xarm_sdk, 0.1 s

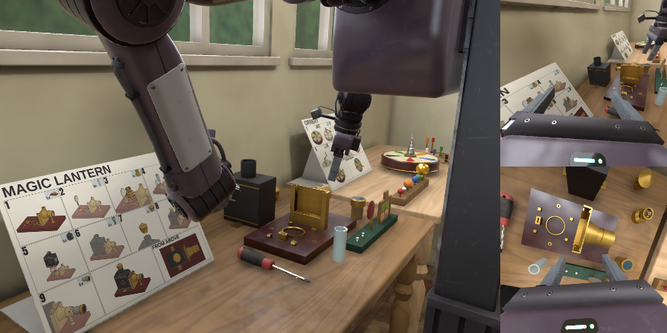R 291 -293 995, 23 -5 -97, 35 -93 13, 70. L 368 148 1053, 59 -78 -19, -80 -54 -26, 110. Base. Camera -179 750 1292, 57 -78 -25, -81 -59 2
right.set_servo_cartesian([291.2, -293.2, 995.3, 172.1, -11.4, 22.0])
right.set_gripper_position(543)
left.set_servo_cartesian([368.3, 148.4, 1052.7, -126.3, -70.8, -108.1])
left.set_gripper_position(850)
base.move(0.0, 0.0, 0.0)

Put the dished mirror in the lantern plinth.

right.set_servo_cartesian([278.7, -302.7, 984.6, 171.6, -7.1, 35.5])
right.set_gripper_position(289)
left.set_servo_cartesian([368.6, 148.5, 1052.6, -126.4, -70.8, -108.0])
base.move(-0.1, -0.1, 0.0)
